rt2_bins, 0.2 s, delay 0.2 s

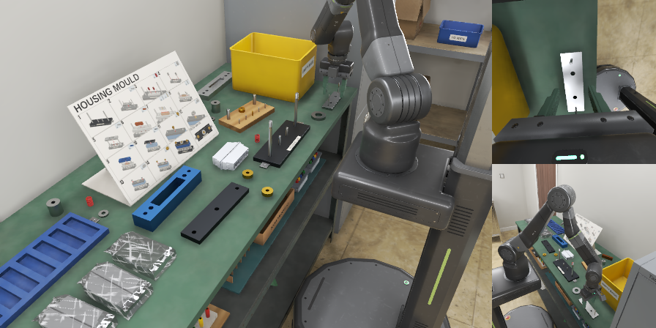R 338 -399 41, 0 0 -100, -100 0 0, 54. Base. Camera -60 1014 761, 39 -71 -59, -88 -47 -2

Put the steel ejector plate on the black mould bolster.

0 128 128 126 128 128 128 131 128 128 128
